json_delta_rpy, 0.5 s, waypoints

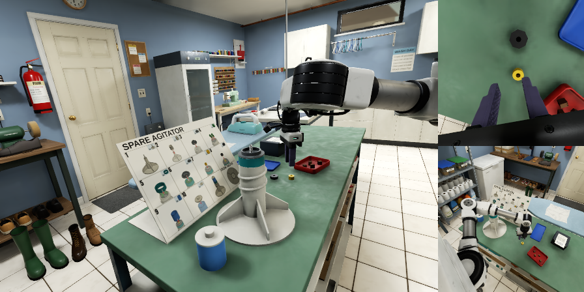R 655 66 82, 1 1 -100, 83 -55 0, 33. Base. Camera 155 719 403, 80 -53 -29, -57 -81 -9

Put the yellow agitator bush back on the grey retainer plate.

{"arm": {"position": {"x": 4.1, "y": -15.4, "z": -44.2}, "rotation": {"roll": -0.3, "pitch": -0.4, "yaw": 0.0}, "grip": 0.27}, "base": {"forward": 0.0, "left": 0.1, "turn_left": 0.0}}
